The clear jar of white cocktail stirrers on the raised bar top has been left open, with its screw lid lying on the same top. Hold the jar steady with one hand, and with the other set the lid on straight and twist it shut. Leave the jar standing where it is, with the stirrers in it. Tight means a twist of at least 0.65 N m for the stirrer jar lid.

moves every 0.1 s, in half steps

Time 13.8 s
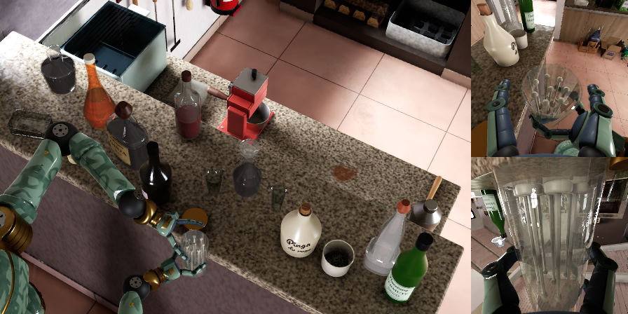C555 R489882439583505555445500583059t500467596i500537596e439875354 L486863441583548471467500406083t500550596i500451597e403836495

Rt500536489i500443467 L476454532511474533500
Rt500537488i500442466 L487478545508464536500
L495494551504458538500e514472491
L498498553503456537500e519472487
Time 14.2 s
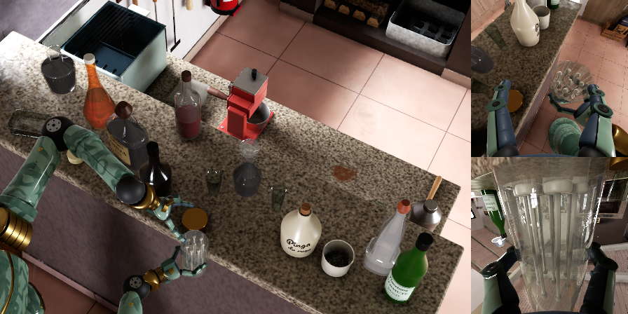C555 R489882439583505555445500583059t500467596i500537596e439875354 L483857451572569493490500400083t500550596i500451597e404830494

L499502556500456537500e523476485
L499504556498456536500
L498506553494456535500
L501514550492456534500
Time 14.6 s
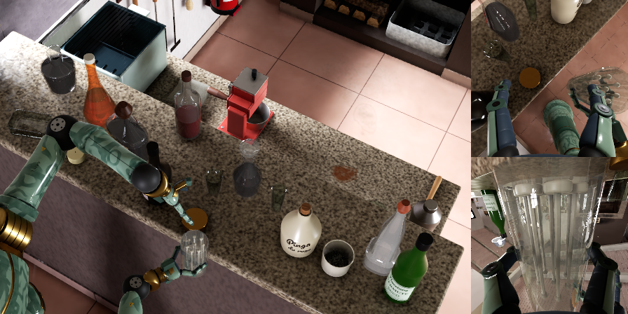C555 R489882439583505555445500583059t500467596i500537596e439875354 L483859463550586511523500403083t500550596i500451597e408826491

L503530547491456533500
L505548541486456532500
L507568535483454530500
L508584530483454527500
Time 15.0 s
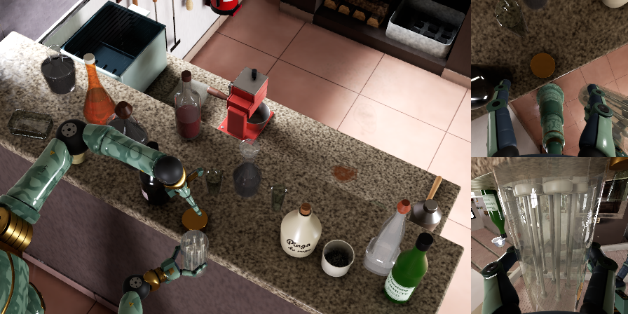C555 R489882439583505555445500583059t500467596i500537596e439875354 L484869473523596514553500415083t500550596i500451597e414827488

L508594523483456523500
L509598519483458520500
L507586515484464515500
L503568512485472511500
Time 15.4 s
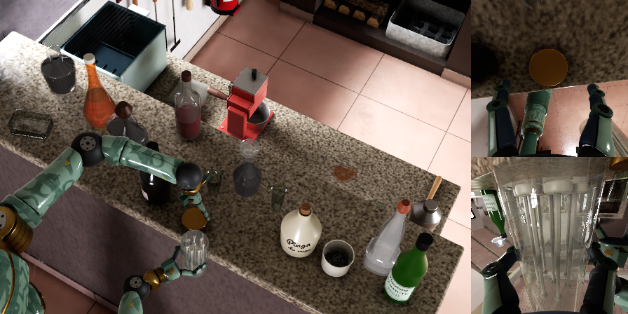C555 R489882439583505555445500583059t500467596i500537596e439875354 L486889478504600506576500435083t500550596i500451597e422834484

L501544508490482507500
L498524503495490504500
L497508498497496500500
hold
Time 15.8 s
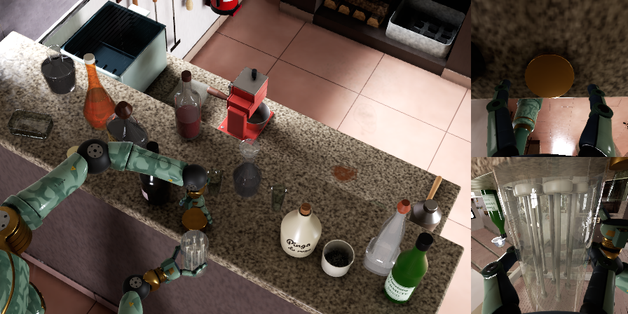C555 R489882439583505555445500583059t500467596i500537596e439875354 L487896479501600500582500443083t500550596i500451597e424838482

L497498498500500500500
hold
hold
hold
L495508496e510502493
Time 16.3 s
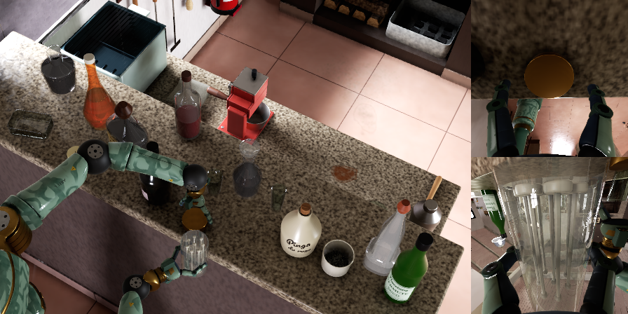C555 R489882439583505555445500583059t500467596i500537596e439875354 L487896479500600500582500443083t500550596i500451597e425838482

L495520496e509504492
L494528495
L494530495
R497496498 L492522497
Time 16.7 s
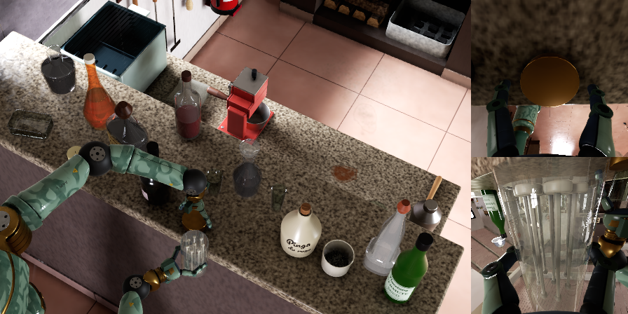C555 R489882439583505555445500583059t500467596i500537596e439875354 L486902479500600500582500443083t500550596i500451597e425839482

L494514498
L495506496
hold
hold
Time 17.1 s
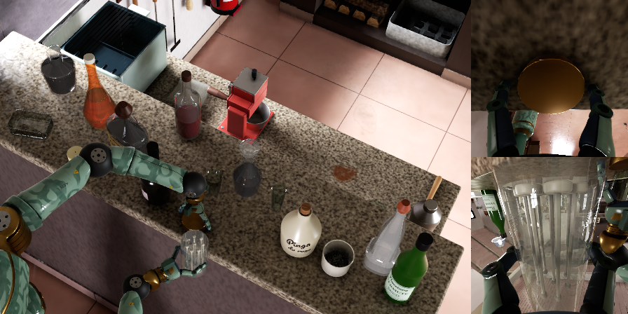C555 R489881439583505555445500583059t500467596i500537596e439875354 L486904479500600500582500443083t500550596i500451597e425840481

hold
Rt500539486i500441462 Lt500491501i500512500
Ri500441461 Lt500487500
Rt500540485 Lt500488500i500510499
Ri500441460 Lt500491499i500509499
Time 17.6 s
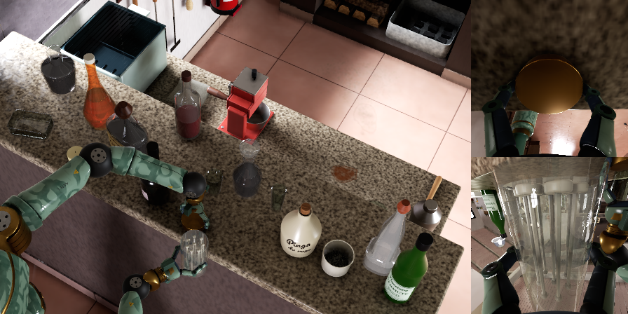C555 R489882439583505555445500583059t500467596i500537596e439875354 L486904479500600500582500443068t500539596i500460597e425840481

Lt500494501i500513501
Lt500478501i500541493
Lt500460493i500558475
Lt500454488i500558468
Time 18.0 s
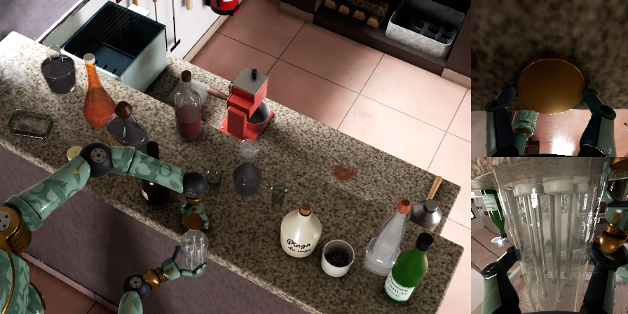C555 R489882439583505555445500583059t500468596i500537596e439875354 L486904479500600500582500443064t500540597i500465597e425840481

L497488498502498501500t500452485i500557464
L497470498502494501500t500452482
L498444493500484500500i500557463
L498420489500470500500
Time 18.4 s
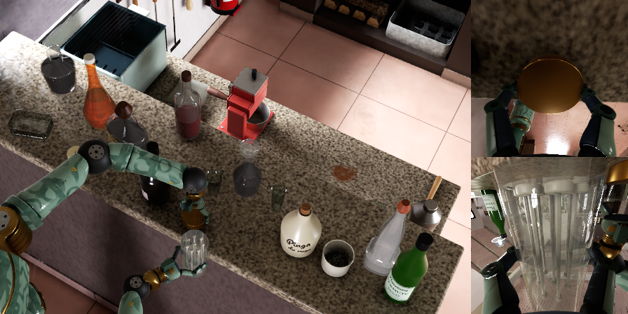C555 R489882439583505555445500583059t500468596i500537596e439875354 L486896478500600500587500450064t500539597i500464597e425838482

R497496498500500497500 L501406486500458500500
R497498498499500494500 L501404481500448500500
L503404480500444500500
L503404480500444500500
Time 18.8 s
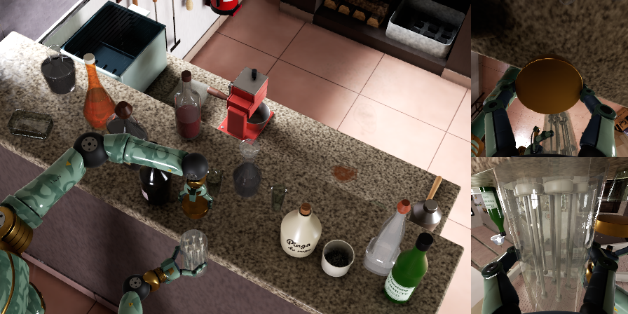C555 R489882439583504555445502583059t500468596i500537596e439876354 L488876475500600500599500486064t500537597i500463597e424830481

L503406480500444500500t500455483i500559462
L503412475500442500500
L502422470502442501500e515460469
L504434461500442500500
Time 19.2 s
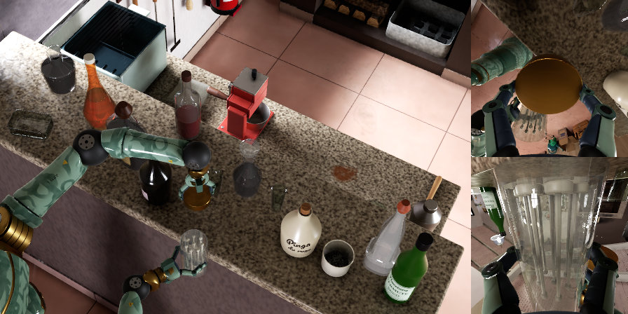C555 R489882439583504555445502583059t500468596i500537596e439876354 L489859470499600500596501528064t500537597i500463597e426822477

L507450450501442498500
L509468440500444500500
L511482431500444500500
L512492427500442500500
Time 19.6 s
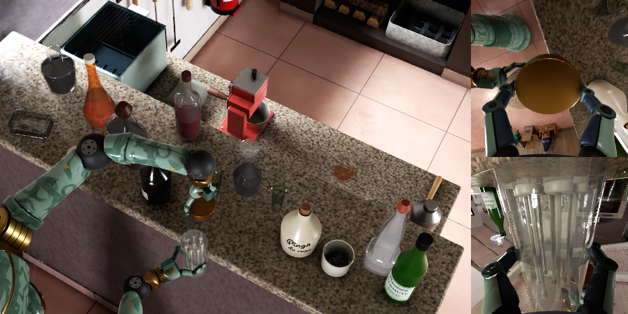C555 R489882439583504555445502583059t500468596i500537596e439876354 L492853457499600500577500564064t500537597i500462597e429817471

L512496422500442500500
L511498421500442500500
L509500427500448500500
L507500440500456500500
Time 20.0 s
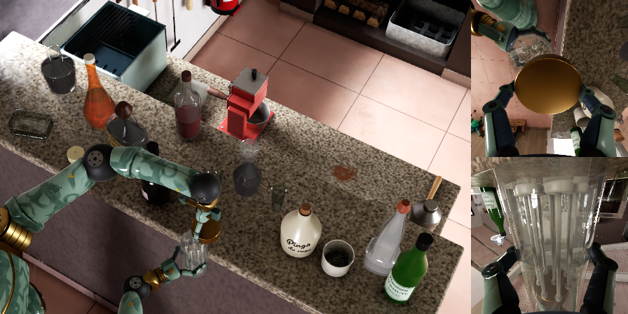C555 R489882439583504555445502583059t500468596i500537596e439876354 L495853442499600500546500589064t500537597i500462597e434815463

L505500456501468498500
L501498471501480498500
L499498484500490500500
hold
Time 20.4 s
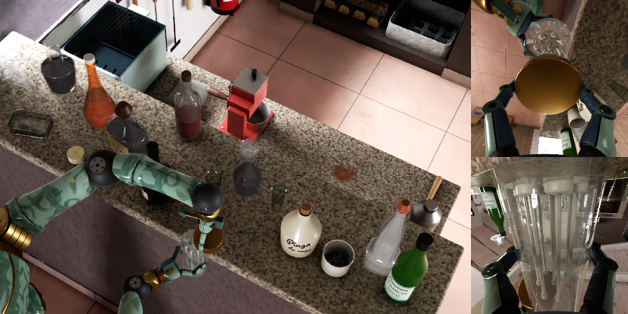C555 R489882439583504555445502583059t500468596i500537596e439876354 L496853437499600500534500594064t500537597i500462597e436815458

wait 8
L494498498
hold
L495498496
hold
L495498496
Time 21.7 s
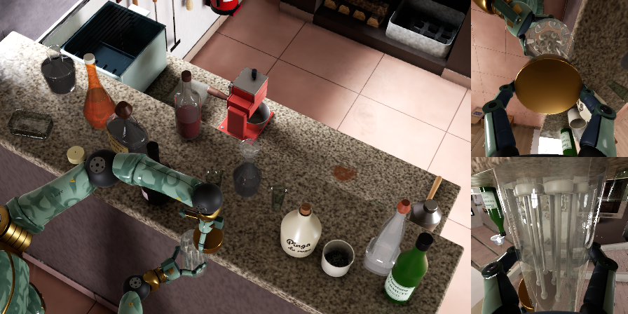C555 R489882439583504555445502583059t500468596i500537596e439876354 L496853437499600500534500594064t500537597i500462597e436815458

L494498498
L484502501500502500500
L473508503500504500500
L464512506500504500500
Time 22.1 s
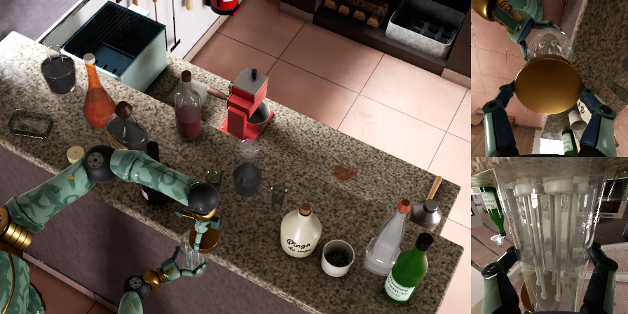C555 R489882439583504555445502583059t500468596i500537596e439876354 L493855438499600500536500593064t500537597i500462597e435814461

L461514506
L466516505
L475518504500500497500
L484518501
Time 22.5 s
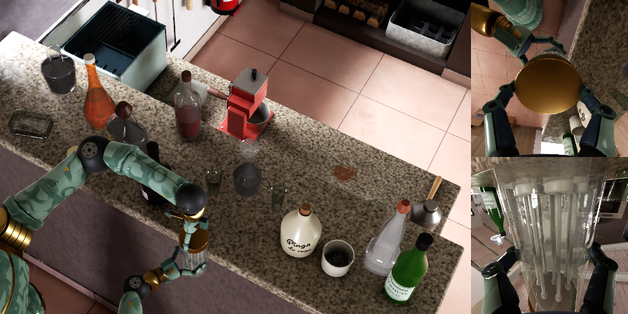C555 R489882439583504555445502583059t500468596i500537596e439876354 L487859440500600500536500593064t500537597i500462597e430815468

L491512498500502500500e500500500
L495506496502520501500
L498500496500540500500
L497500498500562500500
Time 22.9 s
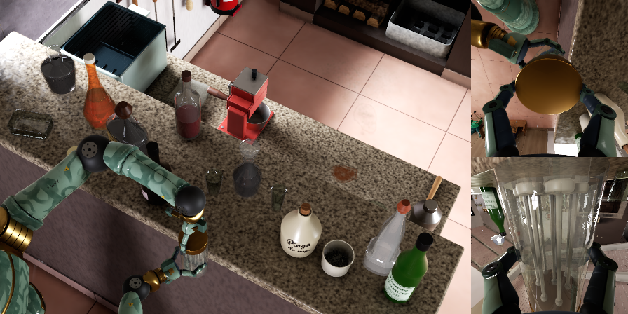C555 R489882439583504555445502583059t500468596i500537596e438876354 L487860440500600500554500584064t500537597i500463597e430815469

R497496498 L497500498500578500500
L497500498500592500500
L497500498499600502500
L498500496499604502500
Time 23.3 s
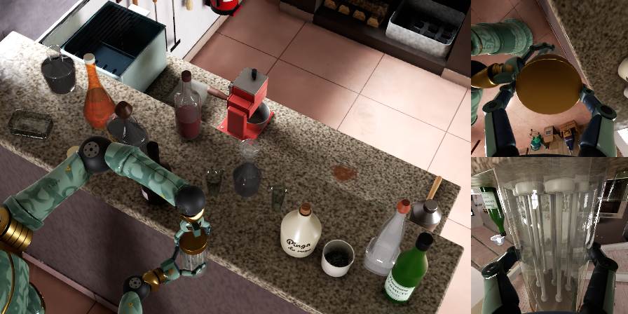C555 R489882439583504555445502583059t500468596i500538596e438876354 L487860440500600500595500532064t500537597i500463597e431817470

L496498495500604500500
L495500496500606500500e505506496
L495500496500606500500
L498498496500606500500
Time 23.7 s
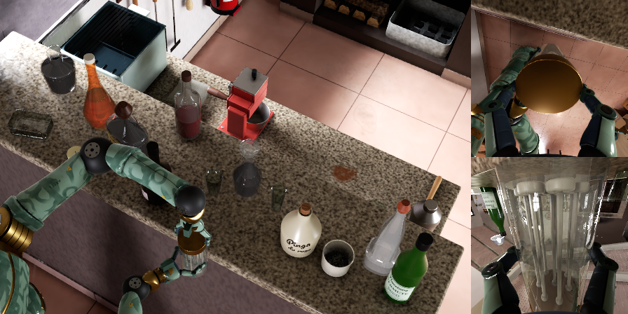C555 R489882439583504555445501583059t500468595i500538596e439876354 L487860439500600500590499457064t500537597i500463597e431819470

L498500496502604501500
L497500498502600501500
L495500496500596500500
R497496498 L495500496500588500500
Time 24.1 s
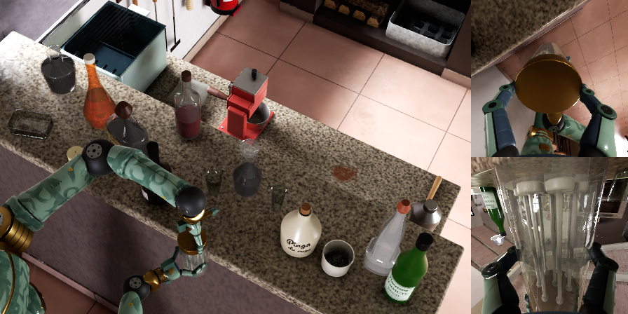C555 R489882439583504555445502583059t500468595i500538596e439876354 L487860439500600500539500408064t500537597i500463597e432821470

L495500496500580500500
L497498498500570500500e504500495
L497498498500560500500
L496498495500550500500
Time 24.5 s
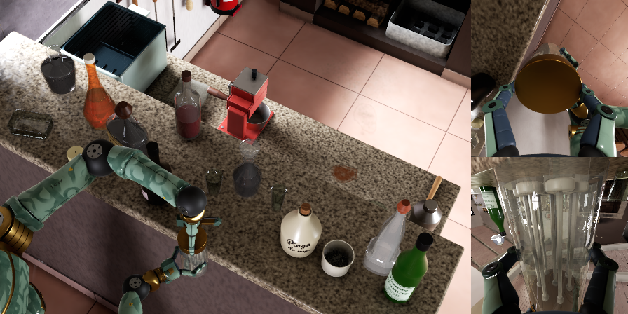C555 R489882439584504555445502584059t500468595i500538596e439876354 L487860439500600500492500400064t500537597i500462597e432822470

R497498498500500500500 L495500496500542500500
L497500498500540500500
R497496498 L497500498500538500500
L495498496500536500500
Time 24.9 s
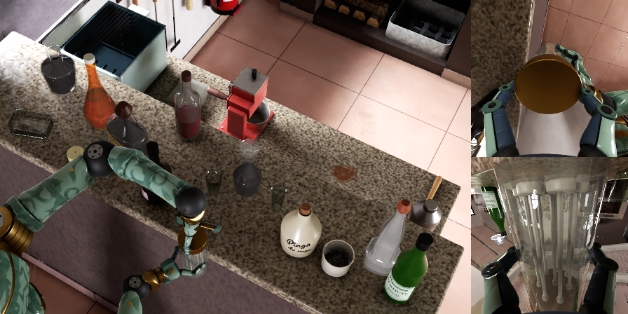C555 R489882439584504554446502584059t500469595i500538596e439876354 L487860439500600500464500407063t500536597i500462597e432823470

L495498496500534500500
Rt500538487 L495500496500532500500
Rt500537487i500441463 L497500498500530500500
L497500498500524500500
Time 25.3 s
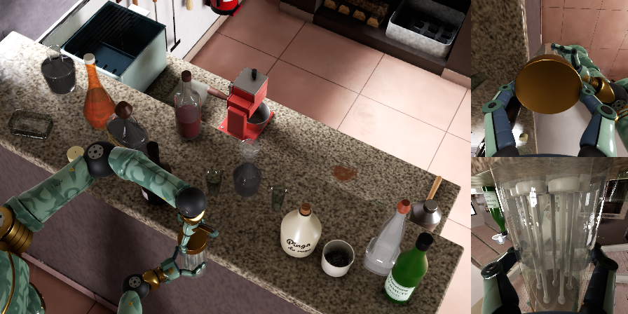C555 R489882439585504553447502585057t500470595i500538596e438876354 L487860439500600500446500416063t500536597i500462597e432823470

L497500498500518500500
R497498498500500500500 L497498498500496500500
hold
hold
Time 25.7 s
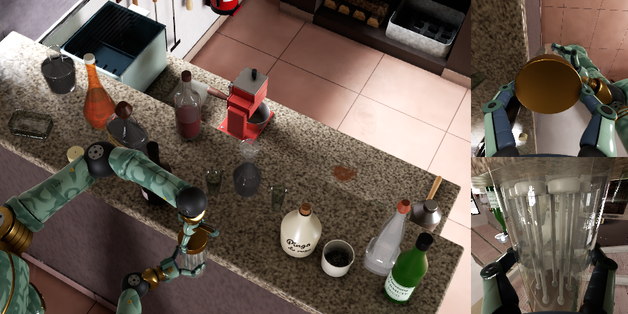C555 R489882439586504551449503586057t500469595i500537596e438876356 L487861439499600500448499415063t500536597i500462597e432823470

Ri500441461 L495498496501506498500
hold
Ri500442462 L497498498500506500500
L497498498500510500500
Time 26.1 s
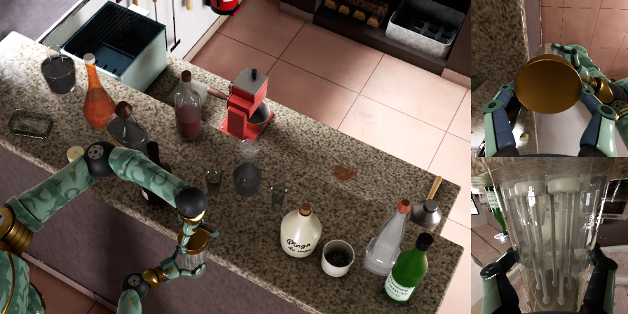C555 R489882439586504552448503586057t500469595i500537596e438876355 L487861439499600500446499416063t500536597i500462597e432823470

L497498498500516500500
L495498496501518498500
L495498496501516498500
L497498498500516500500
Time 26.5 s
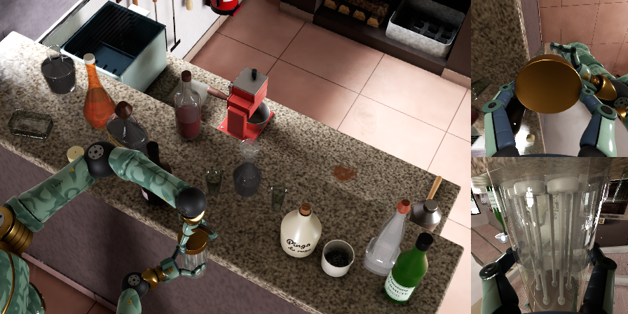C555 R489882439586504551449503586057t500468594i500536596e438876356 L487861439499600500440500420063t500536597i500462597e432823470

R497498498500500500500 L497498498500500500500
hold
hold
hold
hold
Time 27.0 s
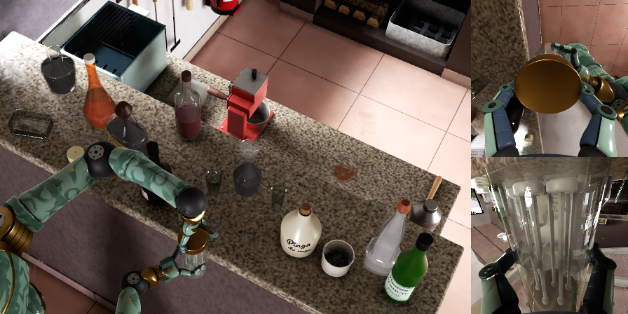C555 R489882439587504549451503587057t500468594i500536596e438876356 L487861439499600500442500418063t500536597i500462597e432824470

Lt500463490i500556473
Lt500485500i500531496
Lt500501500i500499500
Lt500503500i500497500
Lt500504500i500494500
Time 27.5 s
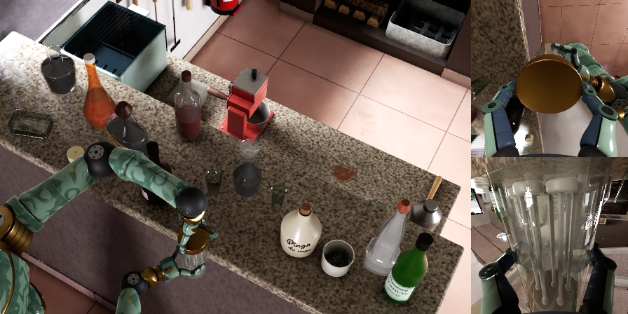C555 R489882439587504550450503587057t500468594i500536596e438876356 L487861439499600500442500419068t500539596i500460597e432824470

Lt500512499i500489500
hold
Lt500507500i500495500
Lt500501500
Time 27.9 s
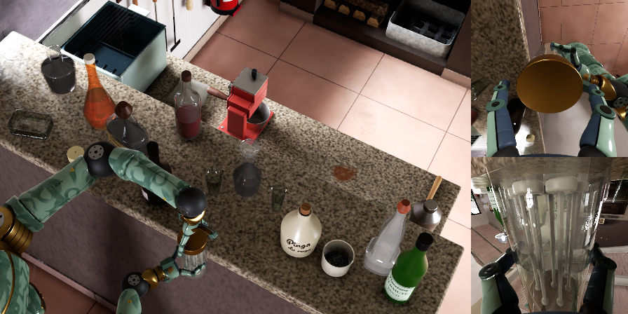C555 R489882439586504551449503586057t500468594i500536596e438876356 L487860439499600500441500420083t500551596i500450597e432824470

hold
hold
L494498498495498494500
L493500500491496486500
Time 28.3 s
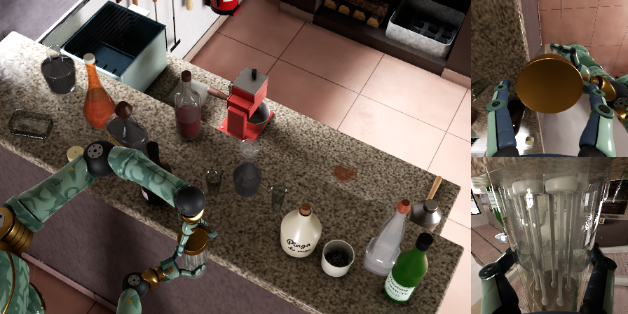C555 R489882439586504551449503586057t500468594i500536596e438876356 L487861439503600498441500419083t500550596i500451597e432824471

L490500500483496475500
L489502502478494466500
L488502503474492461500
L488504503472492457500
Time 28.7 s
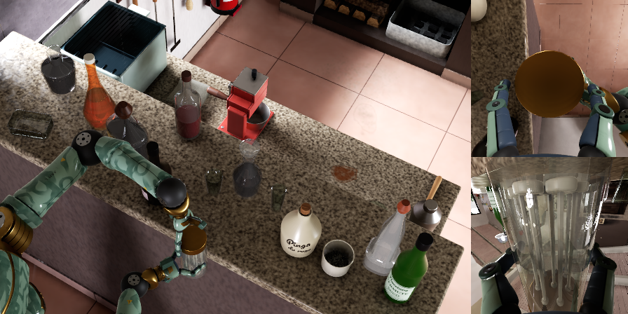C555 R489882439586504551449503586057t500468594i500536596e438876356 L486861440528594482445500416083t500550596i500451597e423827481

L487504501472492454500
L488506499473492455500
L493510500474492454500
L497516498474492454500
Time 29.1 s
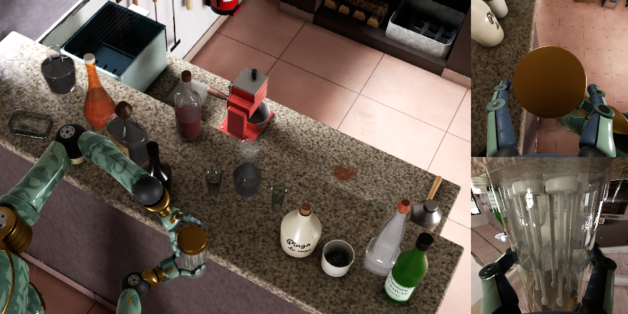C555 R489882439586504551449503586057t500468594i500536596e438876356 L485863440558575468451501413083t500550596i500451597e411834491

L500524497474492454500
L501528496476492455500
L502524494480494463500
L502518491485496469500
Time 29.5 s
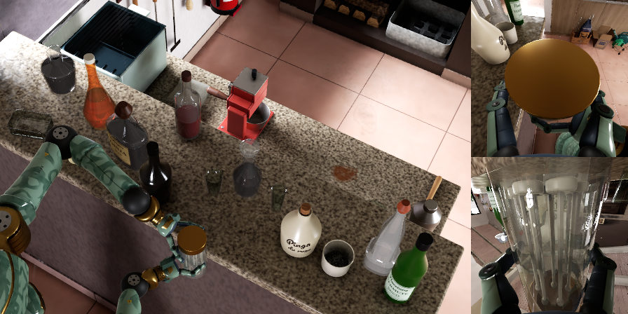C555 R489882439586504551449503586057t500468594i500536596e438876356 L486868440578549461455500411083t500550596i500451597e403841495

L500512493491496478500
L499508494494498488500
hold
hold
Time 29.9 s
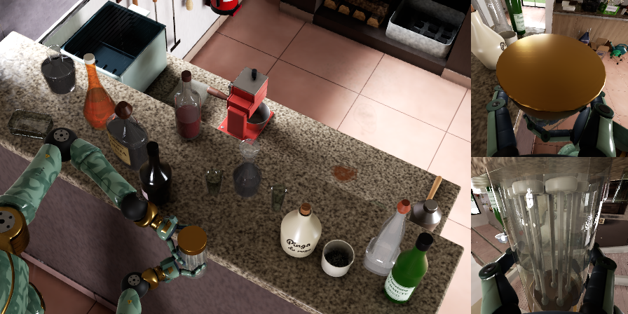C555 R489882439586504551449503586057t500468594i500536596e438876356 L486870439582541460456500410083t500550596i500451597e402844495

L497498498501500498500
hold
hold
Lt500497501i500505500
Lt500487501i500512500
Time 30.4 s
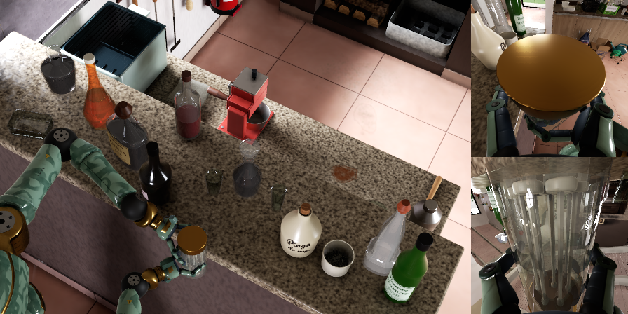C555 R489882439586504551449503586057t500468594i500536596e438876356 L486870439582541460456501410083t500548596i500453597e402844495

Lt500487500
Lt500489499i500510499
Lt500493499i500510499
Lt500495501i500507501
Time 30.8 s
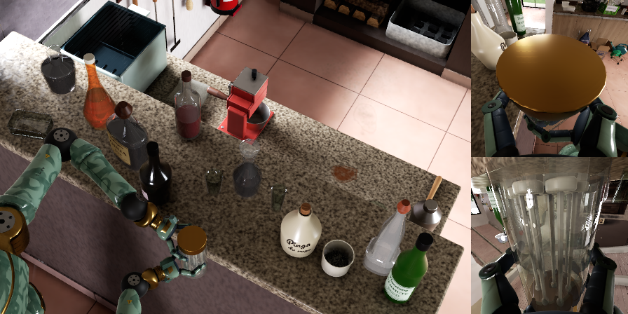C555 R489882439586504551449503586057t500468594i500536596e438876356 L486870439582541460456501410063t500537596i500463596e402844495

Lt500483501i500531496
L497498498t500467496i500549483
Lt500461490i500554473
Lt500460489i500553471
Lt500458486i500553470
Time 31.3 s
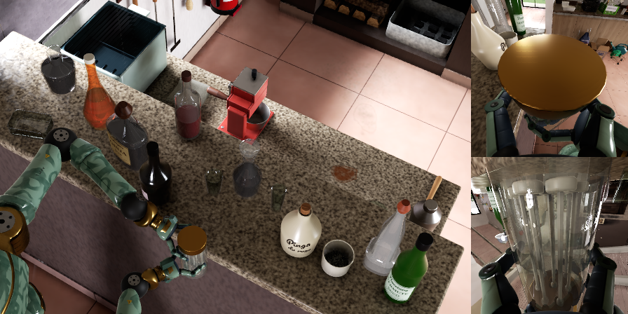C555 R489882439586504551449503586057t500468594i500536596e438876356 L486870439582541460456500410060t500536597i500465597e402844495

Lt500459486
hold
Rt500533493i500448474
Rt500513500i500474497
Rt500499500i500501500
Rt500498499i500503500
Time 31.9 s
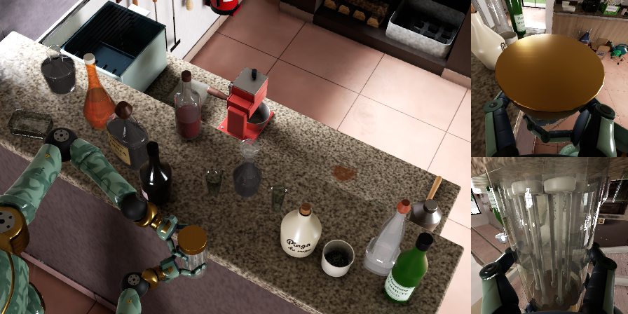C555 R489882439586504551449503586060t500466595i500537596e438876356 L487870439582541461457500410060t500535597i500464597e402844495

Rt500496499i500504500
Rt500486500i500512500
Rt500485502i500513500
Rt500490502i500509500
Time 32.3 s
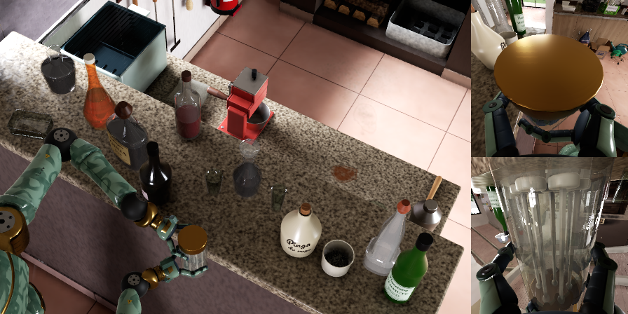C555 R489882439586504551449503586083t500454595i500549596e438876356 L486870439582541460457500410060t500534597i500464597e402844495

Rt500496501i500501500 Lt500462487i500555469
Ri500497501
R496498495
R485498487
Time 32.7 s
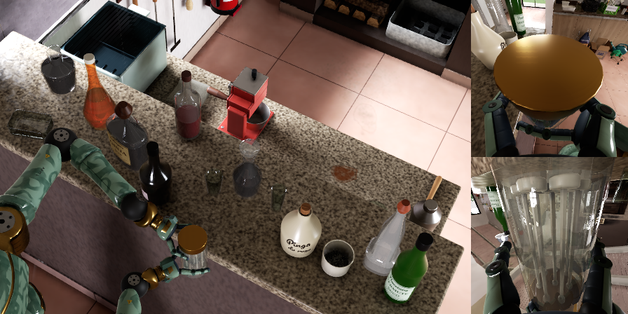C555 R489882439586504551449503586083t500450596i500550597e438876355 L486870439582541460456500410060t500534596i500463597e402844495

R468496476502500501500
R447496461
R429496448502500501500 L497496498500498500500
R429496448500500503500 L500492510500492500500
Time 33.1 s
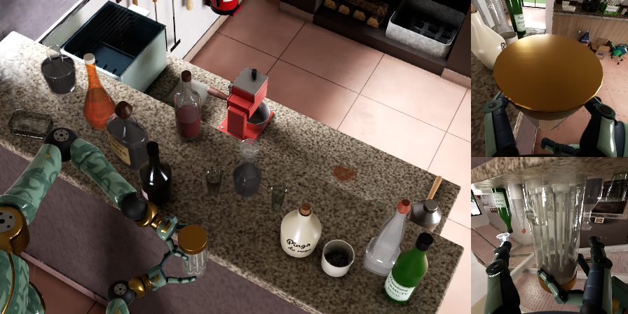C555 R479881432586504551449502586083t500450596i500550597e437880347 L487870439582541461457500410060t500534596i500463597e402844495

R440494456 L504488528500484500500
R460496470502500501500e495504474 L511480555500472500500
R473498483 L516472576500460500500
R487498491 L518470587501452498500
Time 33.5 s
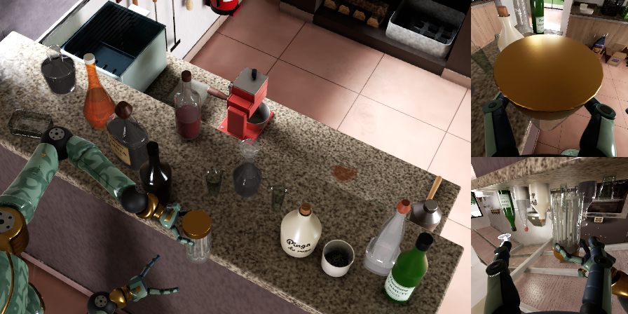C555 R470881426586505551449500586083t500450596i500550597e435881341 L489866451588541477475500403060t500534596i500463597e399843496

L517470592501448498500
L516470593500446500500
R497498498 L513472594500446500500
L511474593500444500500e514490498
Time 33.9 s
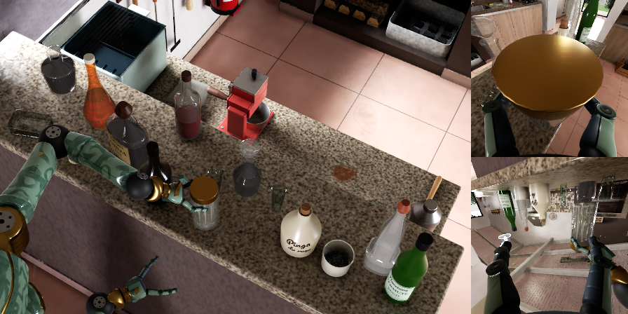C555 R470881425586505551449501586083t500450596i500550597e435881340 L493861472590541513514500401060t500534596i500463597e399842496

L508478590500444500500e521492495
R497498498502500501500 L508480588501444498500e526496492
L506484586501444498500e532498491
L504484585500444500500e534496488
